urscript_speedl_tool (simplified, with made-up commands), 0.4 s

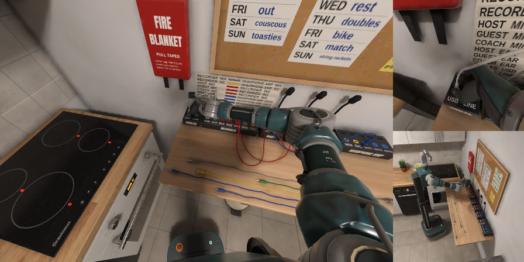R -39 550 570, -61 78 15, 22 -1 98, 2, tips 18 35 123, 16 59 125, 7 45 63, -10 43 56, -22 42 51. Base. Head -7 52. Camera 1537, 0 78 62, 100 0 0

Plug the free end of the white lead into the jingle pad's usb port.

speedl(in_tool([-0.003, -0.002, 0.002, 0.00, 0.00, 0.00]), a=5)
rq_move(255)
set_thumb([0.000, 0.000, 0.000])
set_index([0.000, 0.000, 0.000])
set_middle([0.000, 0.000, 0.000])
set_ring([0.000, 0.000, 0.000])
set_little([0.000, 0.000, 0.000])
set_base([0.000, 0.000, 0.000])
set_head([0.00, 0.00])
